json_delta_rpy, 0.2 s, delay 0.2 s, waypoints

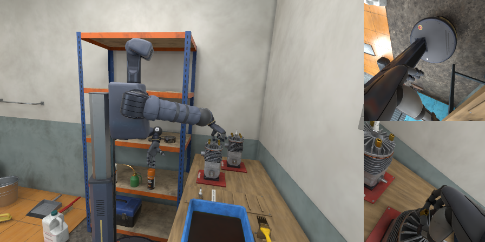R 602 112 254, 1 -1 -100, 90 -43 1, 5, tips 17 32 107, 18 61 108, 7 44 63, -10 41 56, -22 41 51. L 199 149 119, 26 -88 -40, 57 -20 80, 96, tips 15 12 123, 21 -106 124, 4 -106 125, -13 -107 122, -28 -104 102. Base. Camera 116 -969 602, 20 96 -18, 98 -19 5

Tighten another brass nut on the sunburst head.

{"right": {"position": {"x": 1.4, "y": 1.5, "z": -0.7}, "rotation": {"roll": 0.4, "pitch": 0.2, "yaw": 27.0}, "grip": 0.11, "thumb": {"thumb_x": 0.0, "thumb_y": -3.6, "thumb_z": 0.1}, "index": {"index_x": -1.0, "index_y": 5.0, "index_z": -0.5}, "middle": {"middle_x": 0.0, "middle_y": -0.6, "middle_z": 8.4}, "ring": {"ring_x": 0.1, "ring_y": -0.2, "ring_z": 6.7}, "little": {"little_x": 0.9, "little_y": -1.7, "little_z": 5.3}}, "left": {"position": {"x": -0.1, "y": 0.6, "z": 0.7}, "rotation": {"roll": 0.0, "pitch": -0.3, "yaw": -0.1}}}
